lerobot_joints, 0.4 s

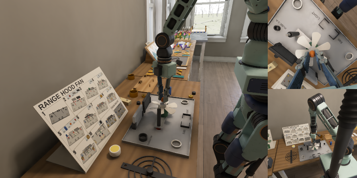R joints -43 38 -28 120 36 30 -71, 420 133 131, 0 0 -100, -86 51 0, 21. Torso joints 441. Base. Camera 269 857 535, 35 -83 -44, -93 -37 -5
{"j1.pos": -42.6, "j2.pos": 38.1, "j3.pos": -27.9, "j4.pos": 120.3, "j5.pos": 35.5, "j6.pos": 29.7, "j7.pos": -71.3, "grip.pos": 15, "t1.pos": 441.5, "forward.pos": 0.0, "left.pos": 0.0, "turn_left.pos": 0.0}

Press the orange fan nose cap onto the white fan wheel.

{"j1.pos": -41.9, "j2.pos": 38.8, "j3.pos": -27.1, "j4.pos": 120.3, "j5.pos": 36.1, "j6.pos": 28.8, "j7.pos": -71.8, "grip.pos": 8, "t1.pos": 441.5, "forward.pos": 0.1, "left.pos": 0.0, "turn_left.pos": 0.0}
